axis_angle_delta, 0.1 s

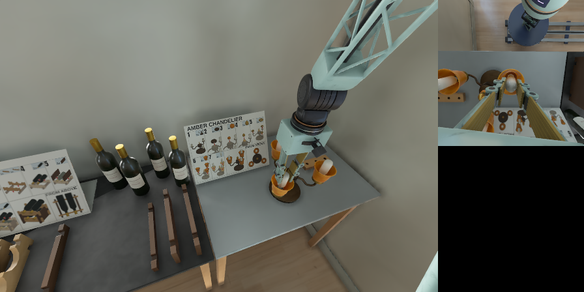R 524 113 230, 0 0 -100, -46 89 0, 30. Base. Camera 59 233 780, 69 20 -69, 28 -96 0

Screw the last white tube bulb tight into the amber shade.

position: 0.0 0.0 0.0; rotation: 0.48 0.88 0.08 0.1; gripper: 4.1
base: 0.0 0.0 0.0
